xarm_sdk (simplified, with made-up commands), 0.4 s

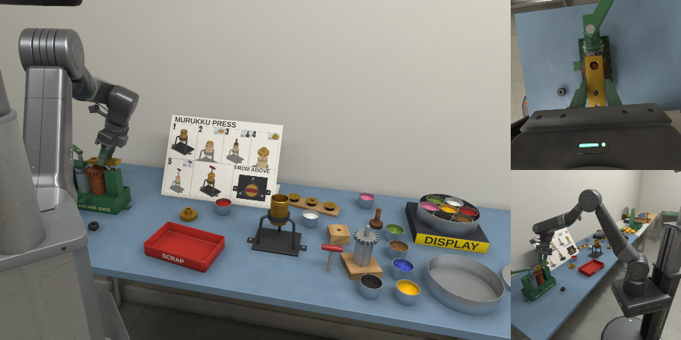R 623 -244 1002, 30 30 -91, 71 -71 0, 32. Base. Camera -604 -27 1533, 75 -50 -43, -54 -84 3
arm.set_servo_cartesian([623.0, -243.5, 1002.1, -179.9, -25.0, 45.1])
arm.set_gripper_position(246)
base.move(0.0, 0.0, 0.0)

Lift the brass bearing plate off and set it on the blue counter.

arm.set_servo_cartesian([611.4, -205.5, 1023.3, -179.9, -25.0, 45.3])
arm.set_gripper_position(0)
base.move(-0.1, 0.1, 0.0)
